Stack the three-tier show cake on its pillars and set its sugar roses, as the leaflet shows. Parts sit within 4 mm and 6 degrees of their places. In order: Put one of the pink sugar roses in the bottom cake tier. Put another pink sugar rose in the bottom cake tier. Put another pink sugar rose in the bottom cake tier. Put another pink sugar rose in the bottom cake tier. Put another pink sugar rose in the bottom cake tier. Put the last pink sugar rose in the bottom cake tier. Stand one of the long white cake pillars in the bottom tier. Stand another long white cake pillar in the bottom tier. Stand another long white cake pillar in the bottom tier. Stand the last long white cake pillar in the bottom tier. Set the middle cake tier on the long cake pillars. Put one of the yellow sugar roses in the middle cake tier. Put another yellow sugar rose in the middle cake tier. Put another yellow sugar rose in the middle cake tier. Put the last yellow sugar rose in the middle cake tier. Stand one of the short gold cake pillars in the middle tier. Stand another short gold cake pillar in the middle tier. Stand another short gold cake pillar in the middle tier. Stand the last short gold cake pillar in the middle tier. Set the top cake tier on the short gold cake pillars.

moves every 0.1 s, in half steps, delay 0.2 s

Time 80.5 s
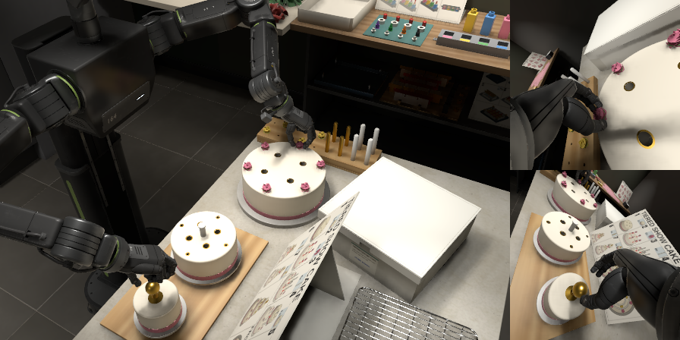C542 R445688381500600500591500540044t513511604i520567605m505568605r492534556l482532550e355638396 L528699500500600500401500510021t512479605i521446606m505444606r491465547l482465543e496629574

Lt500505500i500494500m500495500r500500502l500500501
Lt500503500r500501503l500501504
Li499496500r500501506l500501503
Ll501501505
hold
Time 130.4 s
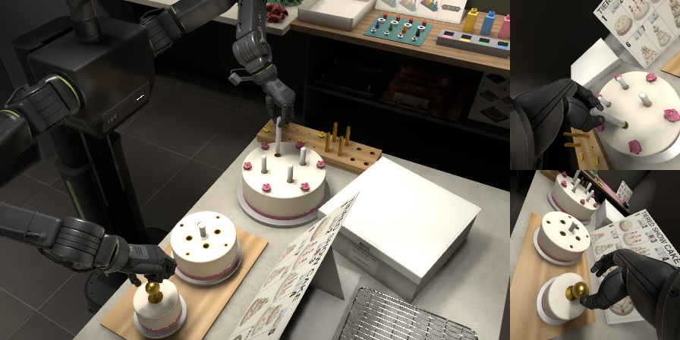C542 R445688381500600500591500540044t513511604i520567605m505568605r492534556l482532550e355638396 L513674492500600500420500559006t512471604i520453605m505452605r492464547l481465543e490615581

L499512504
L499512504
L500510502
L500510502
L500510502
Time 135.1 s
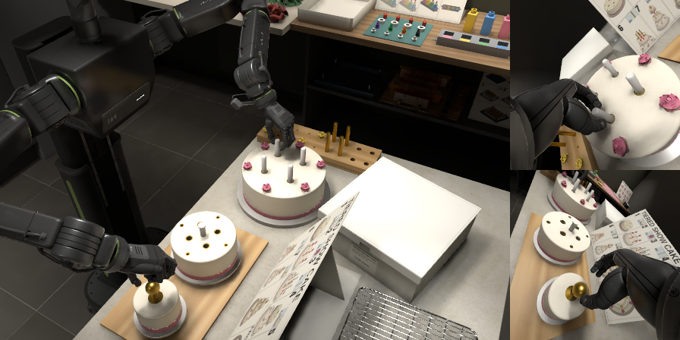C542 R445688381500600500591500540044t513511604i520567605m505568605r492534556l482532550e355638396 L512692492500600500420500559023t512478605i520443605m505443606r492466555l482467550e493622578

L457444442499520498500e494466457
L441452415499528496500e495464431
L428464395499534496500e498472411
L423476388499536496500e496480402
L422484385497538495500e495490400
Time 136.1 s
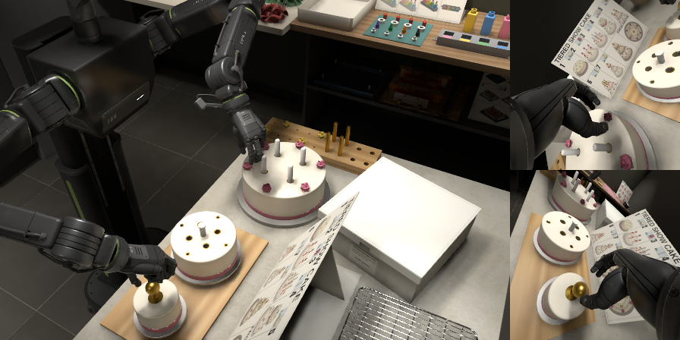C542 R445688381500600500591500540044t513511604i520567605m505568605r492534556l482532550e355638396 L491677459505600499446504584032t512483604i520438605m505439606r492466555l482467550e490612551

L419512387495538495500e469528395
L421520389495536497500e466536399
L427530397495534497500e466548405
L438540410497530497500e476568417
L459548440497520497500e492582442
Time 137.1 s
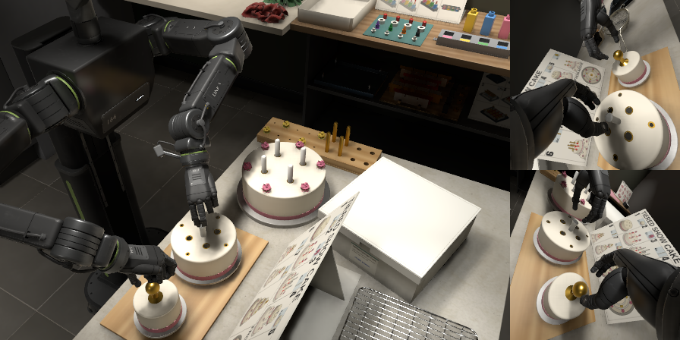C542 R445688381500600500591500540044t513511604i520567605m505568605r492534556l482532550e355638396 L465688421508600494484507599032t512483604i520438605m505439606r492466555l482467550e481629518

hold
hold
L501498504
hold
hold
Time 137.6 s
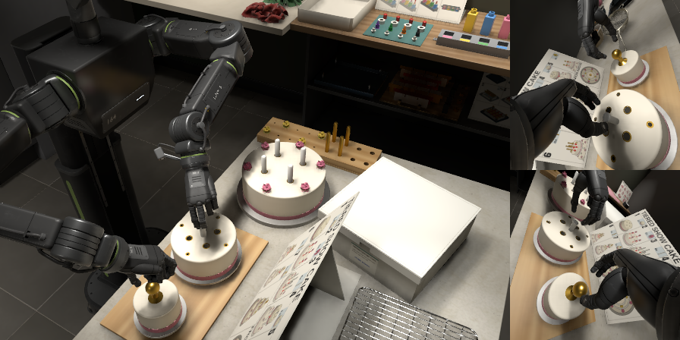C542 R445688381500600500591500540044t513511604i520567605m505568605r492534556l482532550e355638396 L465688421508599494485507599032t512483604i520438605m505439606r492466555l482467550e482631518

hold
L500510502
L500520502e503526497
L499530504e505534497
L499532504t500497500i500503500m500504500e505544495
L499532504t500494500i500505500m500506500e504538499
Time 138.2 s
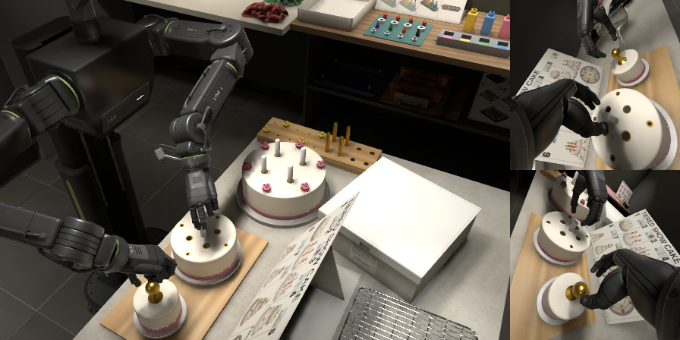C542 R445688381500600500591500540044t513511604i520567605m505568605r492534556l482532550e355638396 L465690421508599494485507599032t512483604i520438605m505439606r492466555l482467550e482632517

L497528503i500505500e503540497
L497520503t500495500i500505500m500506500e502534499
Lt500496500i500505500m500506500e502526500
Lt500496500i500505500m500506500e502526500
Lt500496500i500505500m500506500
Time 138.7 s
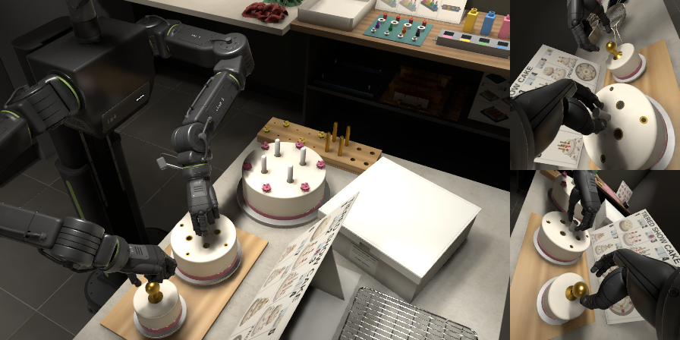C542 R445688381500600500591500541044t513511604i520567605m505568605r492534556l482532550e355638396 L465696421508599494485507599020t513477604i520444605m505445606r492466555l482467550e483640517

Lt500496500i500505500m501506500
Lt500495500i500505500
Lt500497500i500506500m500501499
Lt500496499i500502499m499504498
L499500504t501492497i499503498m499506497r500500499l500500499
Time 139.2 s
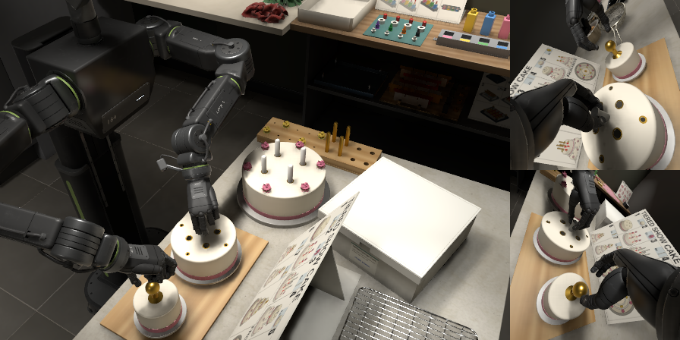C542 R445688381500600500591500540044t513511604i520567605m505568605r492534556l482532550e355638396 L465697421508599494485507599009t513473605i520451606m506452607r492466555l482467550e483643518

Lt501491497i499503498m500507497r500500497l500500498
L499490504e500506500
L499472504i499504499l501500498e500512498
L502448507r500500498l501500498e503502503
L509426515t500490497i499505498r500500498
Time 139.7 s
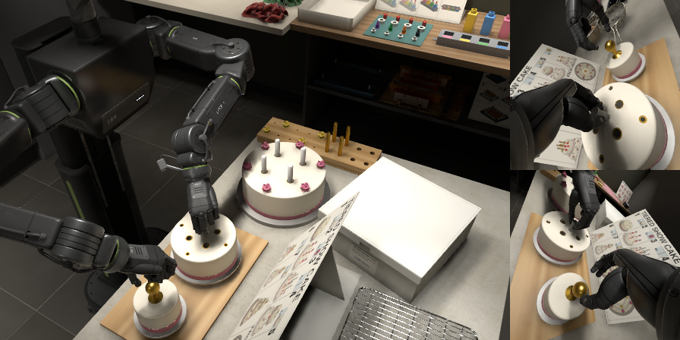C542 R445688381500600500591500540044t513511604i520567605m505568605r492534556l482532550e355638396 L465697421508599494485507599007t513472604i520451605m506453606r492466553l482467548e484643518

L518410527t500492497i499504498r500500498l500500498
L529404540t500490497i499505498r500500498l500500498
L541404552t500489496r499500498
L551412560t500488496m499506497r499499498l500500498
L557420568
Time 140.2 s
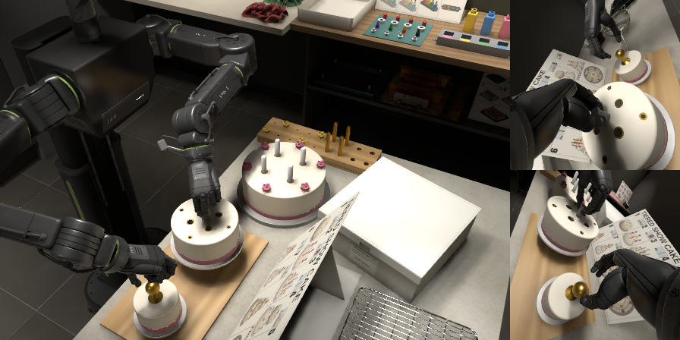C542 R445688381500600500591500541044t513511604i520567605m505568605r492534556l482532550e355638396 L468683424508599494485508599007t513472604i520451605m506453606r492466550l482467546e486639522

L560426573i499506498r500499499l500499499e526470568
L561434577500502500500r500499499e524472574
L564438580e522476578
L566444581e520484577
L570448584e517492579
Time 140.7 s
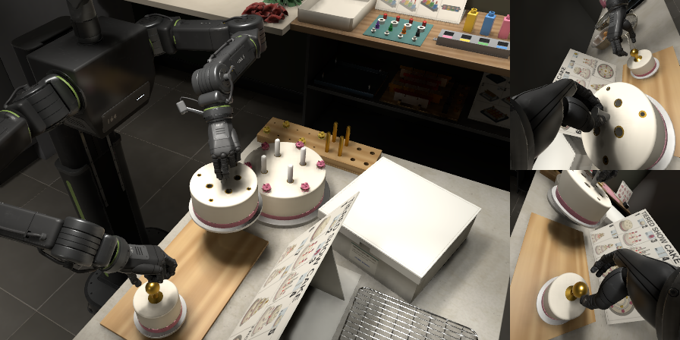C542 R445688381500600500591500541044t513511604i520567605m505568605r492534556l482532550e355638396 L480667438508599493485508599006t513472604i520451605m505453606r492465548l482466544e492632536

L571454584e514494576
L571458586e511498579
L571462586e508500574
L572466589e505500571
L572474589
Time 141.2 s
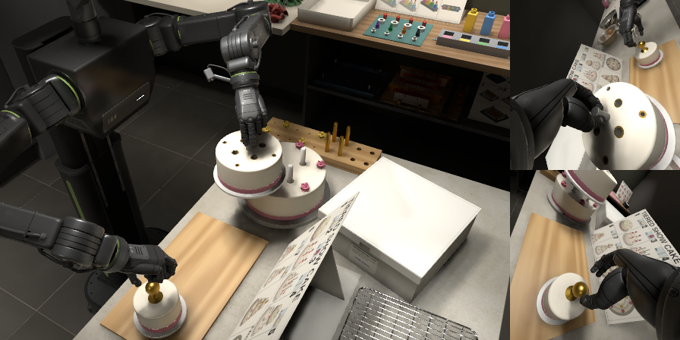C542 R445688381500600500591500540044t513511604i520567605m505568605r492534556l482532550e355638396 L495657454508599493486508599006t513472604i520451605m505453606r491465547l482466543e496630554

L574482589500502498500
L568494583
L558508572
L541522552t499488496r500499499l500499499
L521528530
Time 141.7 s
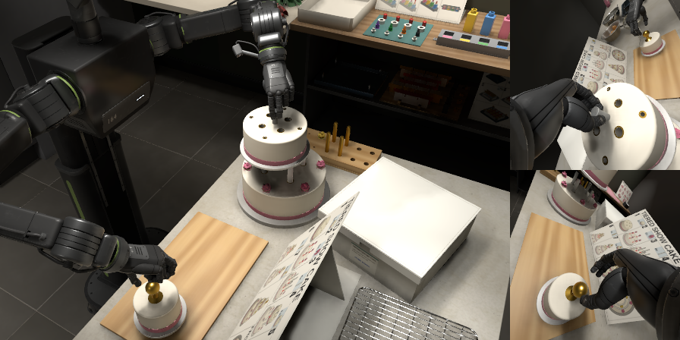C542 R445688381500600500591500540044t513511604i520567605m505568605r492534556l482532550e355638396 L510652472509599493487508599006t513472604i520451605m505453606r491465547l482466543e497632569

L507526514
L500520506
L499512504
hold
hold
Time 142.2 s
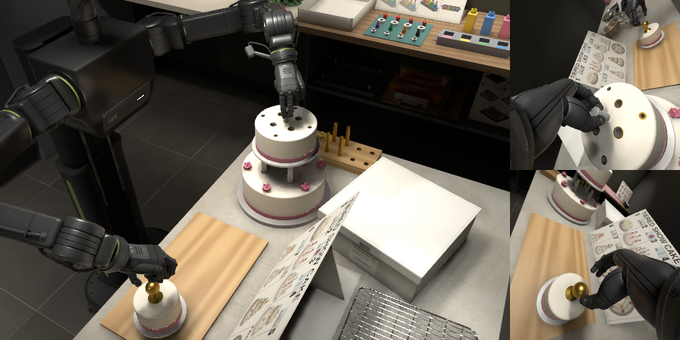C542 R445688381500600500591500540044t513511604i520567605m505568605r492534556l482532550e355638396 L516657478509599493487508599006t513471604i520452605m505453606r492464547l482465543e497636575

hold
L498496501
hold
hold
hold
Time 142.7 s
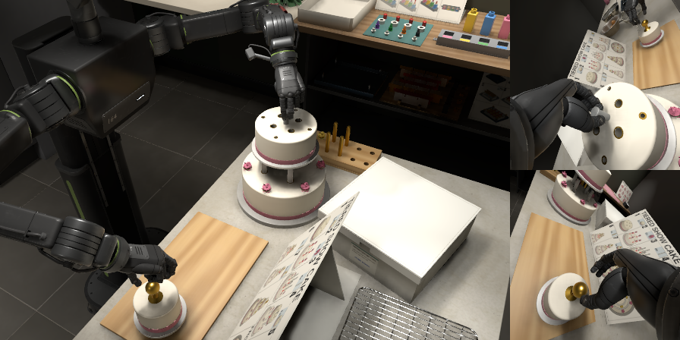C542 R445688381500600500591500540044t513511604i520567605m505568605r492534556l482532550e355638396 L516659478509599493487508599006t513471604i520452605m505453606r492464547l482465543e497637575

hold
hold
L497496503500502500500
L497496503500506500500
L497498503500508500500
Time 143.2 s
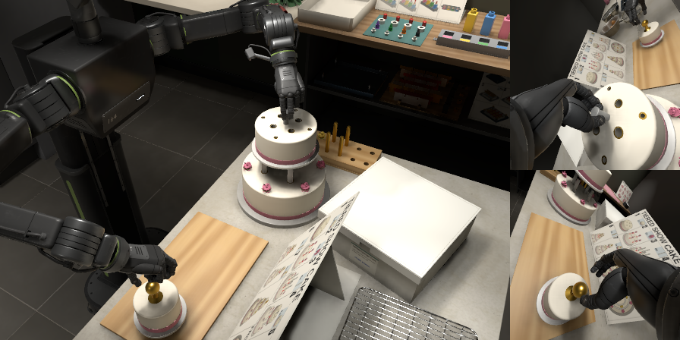C542 R445688381500600500591500540044t513511604i520567605m505568605r492534556l482532550e355638396 L516658478509599493487508599006t513471604i520452605m505453606r492464547l482465543e497637575

L495502505500510500500
L495506505500510500500
L495508505
L497510505
L497512503
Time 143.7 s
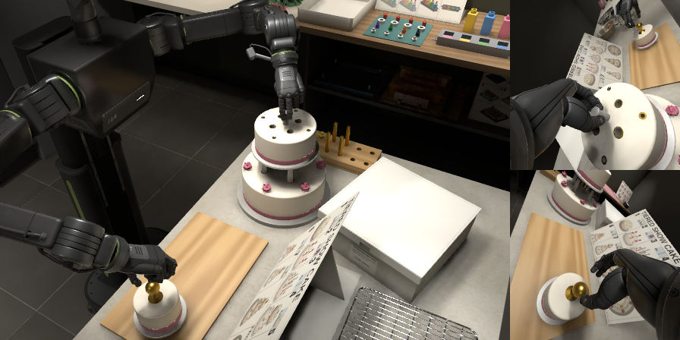C542 R445688381500600500591500540044t513511604i520567605m505568605r492534556l482532550e355638396 L516659478508599493492508599006t513471604i520452605m505453606r492464547l482465543e497637575

L497512503
L497510503e500500502
L497506503
hold
hold
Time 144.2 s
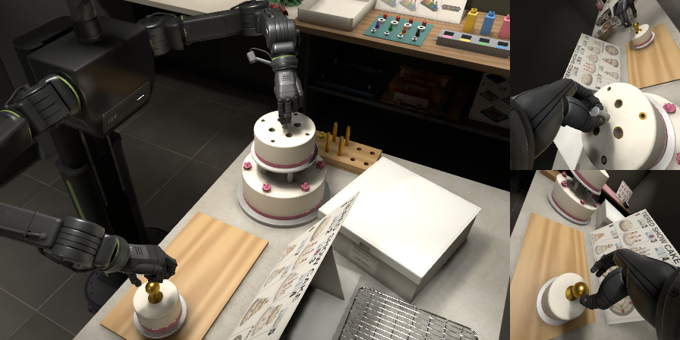C542 R445688381500600500591500540044t513511604i520567605m505568605r492534556l482532550e355638396 L515662479508599493494507600006t513471604i520452605m505453606r492464547l482465543e497639576

L500498502
hold
hold
hold
hold
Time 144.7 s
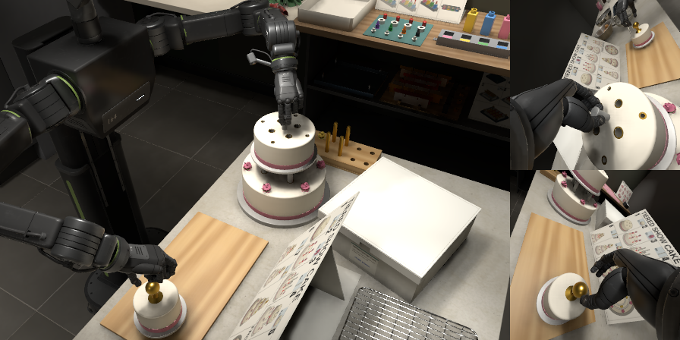C542 R445688381500600500591500540044t513511604i520567605m505568605r492534556l482532550e355638396 L515663478508599493494508600006t513471604i520452605m505453606r492464547l482465543e497638576

hold
hold
Li499506498m500505498
hold
hold
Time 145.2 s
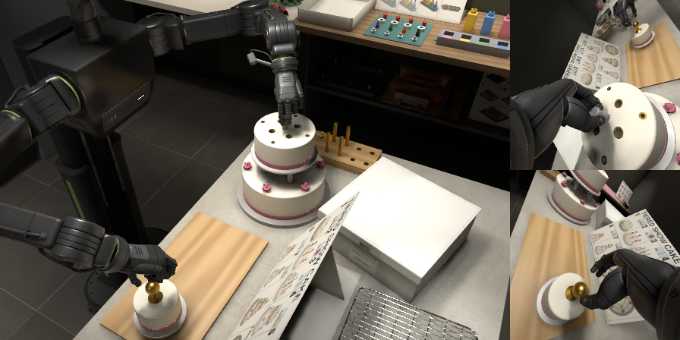C542 R445688381500600500591500540044t513511604i520567605m505568605r492534556l482532550e355638396 L515663478508599493494508600006t513471604i520452605m505453606r492464547l482465543e497638576

hold
hold
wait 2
L499500504
L499504504t499491497i499505498m500504498
Lt500497499i500502499m500501499
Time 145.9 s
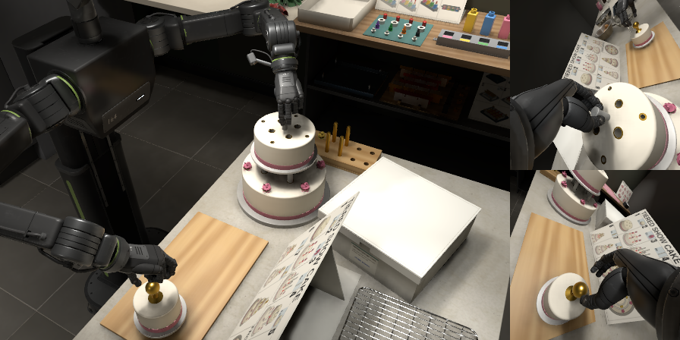C542 R445688381500600500591500540044t513511604i520567605m505568605r492534556l482532550e355638396 L515663478508599493494508600006t513471604i520452605m505453606r492464547l482465543e497638576

Lt500501500i500499500m500499500
Lt500501500i500498500m500499500
Lt500502500i500498500m500498500
Lt500502500i500498500m500497500
Lt500506500i500495500m500492500r500501501l500500501
Lt500510500i500490500m500487499
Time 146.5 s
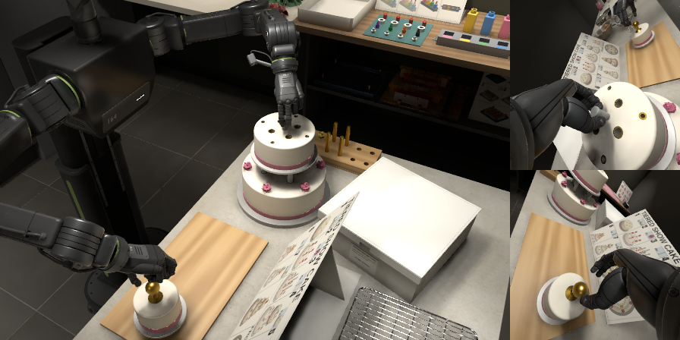C542 R445688381500600500591500540044t513511604i520567605m505568605r492534556l482532550e355638396 L515663478508599493494508600011t513474604i520449605m505451606r492464547l482465543e497639576

Lt500508500m500490499r500502505l501502504
Lr500501504l501503504
Ll501501505
Li499499500r500500504l500500503
Lr500501504l500500502
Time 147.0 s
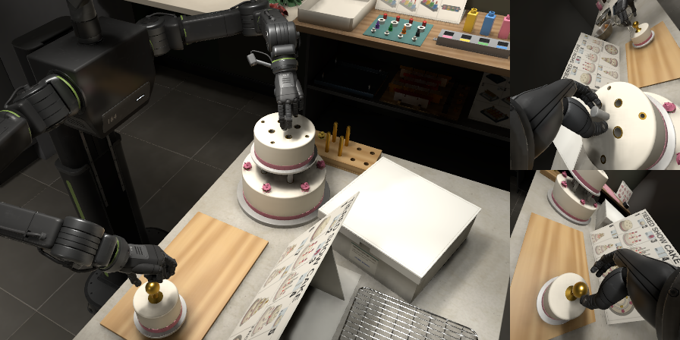C542 R445688381500600500591500540044t513511604i520567605m505568605r492534556l482532550e355638396 L515663479508599493494508600031t512483604i520439605m505438605r492466551l482467547e497639576

hold
Ll500500501
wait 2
L498478501
L497460503
L496444516500504500500
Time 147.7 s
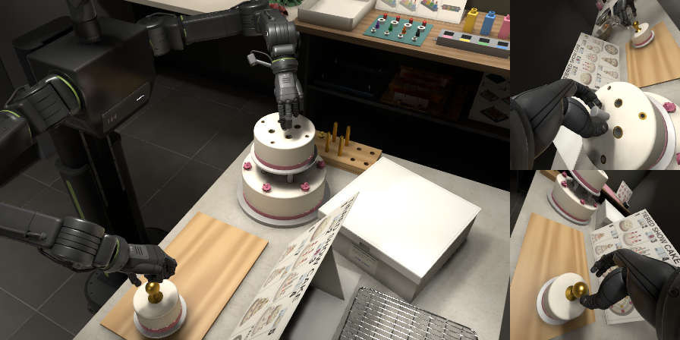C542 R445688381500600500591500540044t513511604i520567605m505568605r492534556l482532550e355638396 L515663479508599493494507600032t512483604i520439605m505438605r492467555l482467550e497639576

L494444532500508500500
L490466565502516500500
L484496595503524503500
L483528617505528503500
L481550625505530503500e472534594
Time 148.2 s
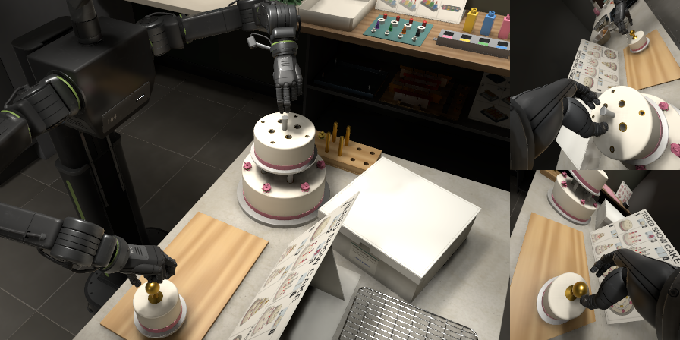C542 R445688381500600500591500541044t513511604i520567605m505568605r492534556l482532550e355638396 L514654484508599493499507600032t512483604i519439605m505438605r492467555l482467550e496636578

L479566623505532503500e463532598
L478574618505532505500
L479582614507530506500
L480586611507528506500
L481592609507528504500
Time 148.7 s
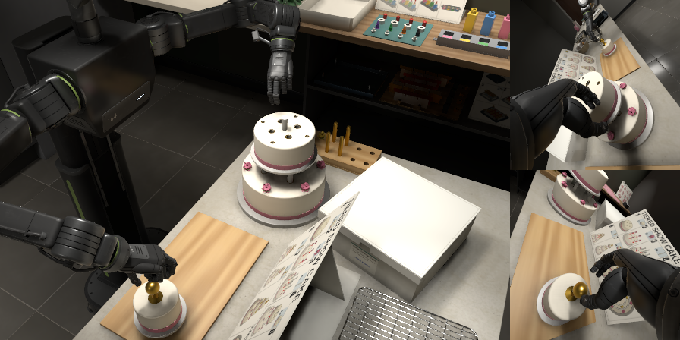C542 R445688382500600500591500541044t513511604i520567605m505568605r492534556l482532550e355638396 L510666509505600495521504598032t512483604i519439605m505438605r492467555l482467550e490642598

L484596605505528503500
L483602601505526503500
L484606595505524503500
L484612580505522503500
L487612567503518503500
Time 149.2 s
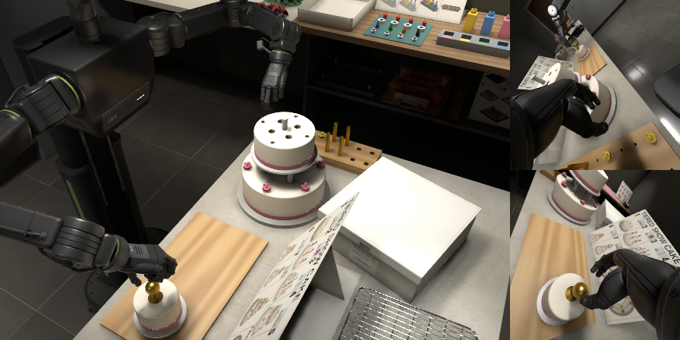C542 R445688382500600500591500541044t513511604i520567605m505568605r492534556l482532550e355638396 L507686531502600498540502592032t512483604i519439605m505438605r492467555l482467550e480648613

L491598543
L494576525502506500500
L496546509
L497522503
hold
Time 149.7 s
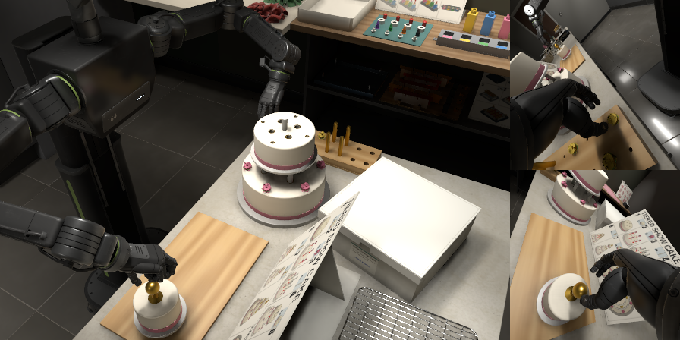C542 R445688382500600500591500540044t513511604i520567605m505568605r492534556l482532550e355638396 L505706542500600499549501587032t512483604i519439605m505438605r492467555l482467550e474652619

hold
hold
hold
hold
L498498500
hold
L498498500
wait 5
L496510501
L493522502
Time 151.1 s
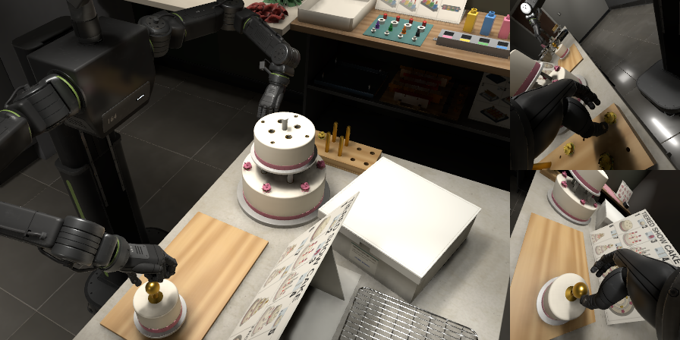C542 R445688382500600500591500540044t513511604i520567605m505568605r492534556l482532550e355638396 L505708542500600500549500587032t512483604i519439605m505438605r492467555l482467550e474652618

L493534502
L498538501t500497500i500502500m500502500
L498536501t500495500i500504500m500505500
L500532502i500504500
L498520501t500496500i500504500m500505500
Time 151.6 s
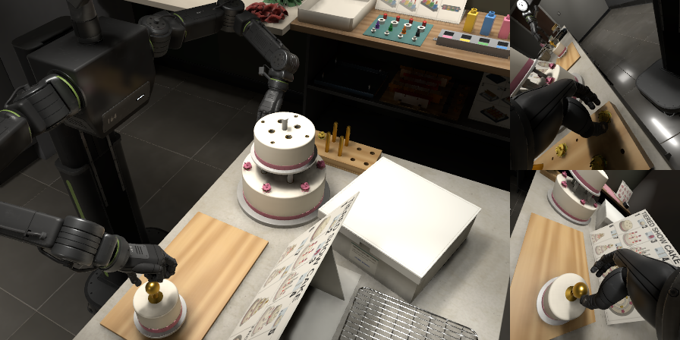C542 R445688382500600500591500540044t513511604i520567605m505568605r492534556l482532550e355638396 L505713542500600500549500587031t513483604i519439605m505438605r492467555l482467550e475654618

L498510501t500496500i500504500m500505500
Lt500501500i500504500m500500501
Lt500498500i500501500m500501500
Lt501490498i500503499m500504498r500499499l501500499
Lt502482495i499506498m500508497r500500497l501500498
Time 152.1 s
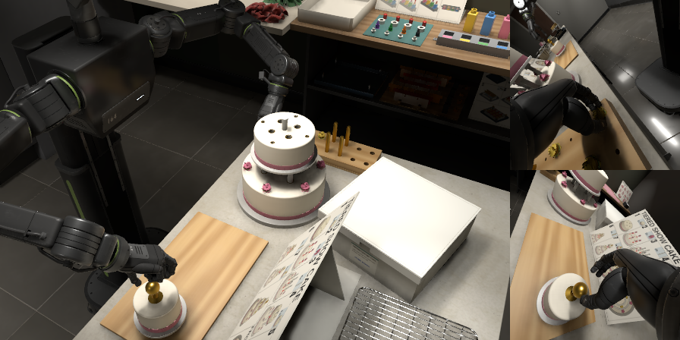C542 R445688382500600500591500540044t513511604i520567605m505568605r492534556l482532550e355638396 L505717542500600500549500587023t512480605i520445605m505444606r492467555l482467550e475655618

Lt501484495m500507497
Li499507498m499508497l500500498
L498490501t501488497m499507498r500500498l500500498
L498472501r500500498
L500448500r500500498l501499498
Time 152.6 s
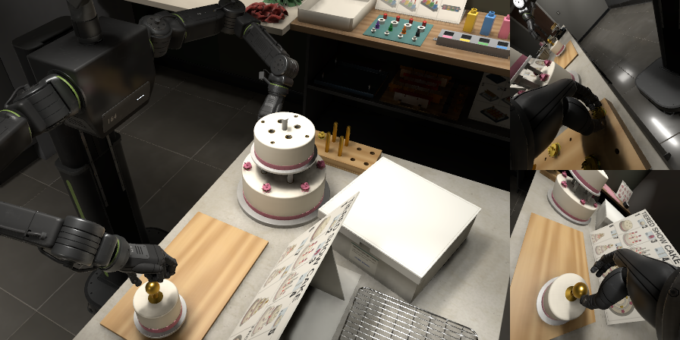C542 R445688382500600500591501541044t513511604i520567605m505568605r492534556l482532550e355638396 L505717542500600500549500587020t513477604i520445605m505444605r492467552l482467547e475655618

L500430498i499506499r500500498e499480504
L502414492500498500500e501474502
L505396481500496500500r500499498l500500498
L511384466500492500500
L515380450500490500500t501486496i500507498m500507497
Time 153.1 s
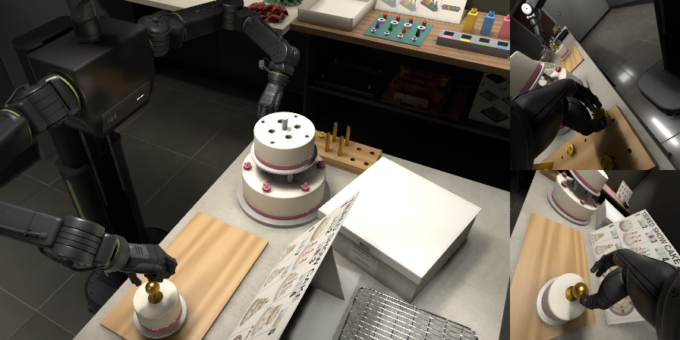C542 R445688382500600500591500540044t513511604i520567605m505568605r492534556l482532550e355638396 L505705541500600500548500588020t513477604i519445605m505445605r492467550l483466545e474652619

L521384435500486500500t501484495i499508497m500508497r499499499l500499499
L524390423500484500500t501482494i499509497m500509496
L527398416500482500500m500509497
Re502498500 L529404410500480500500i499508498r500499499e554462425
L530410405498480500500t502482495e549446422
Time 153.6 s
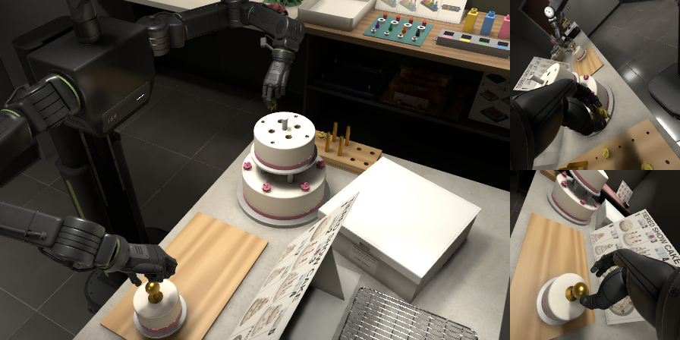C542 R445688382500600500591501540044t513511604i520567605m505568605r492534556l482532550e355638396 L509680529500600500540500592019t512477604i520446605m505445605r491465548l482465543e481648612

L532416399498478500500e544430414
L533422395499478498500e540432407
L536428391499476498500e536440400
L537434388499476498500e531450392
L538442384499474498500e524454389
